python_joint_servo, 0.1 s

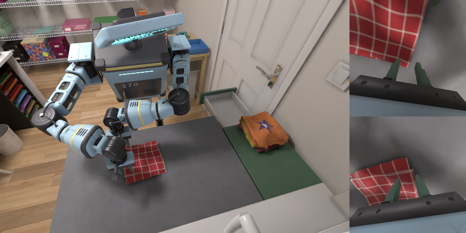R joints 106 27 -88 89 -99 87 58, 532 -119 813, -4 0 -100, 6 -100 -1, 39. L joints 111 -8 -99 88 78 -83 101, 393 -131 813, 8 0 -100, 5 -100 0, 39. Torso joints 384. Base. Camera 920 32 1553, -67 15 -73, 22 98 0
right.servo_j([1.846, 0.469, -1.529, 1.546, -1.731, 1.524, 1.018])
right.gripper.move(0.039)
left.servo_j([1.939, -0.147, -1.728, 1.544, 1.367, -1.443, 1.770])
left.gripper.move(0.039)
torso.move(0.384)
base.move(0.000, 0.000, 0.000)

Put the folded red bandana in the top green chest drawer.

right.servo_j([1.829, 0.474, -1.530, 1.544, -1.740, 1.502, 1.019])
left.servo_j([1.928, -0.154, -1.742, 1.531, 1.357, -1.442, 1.767])
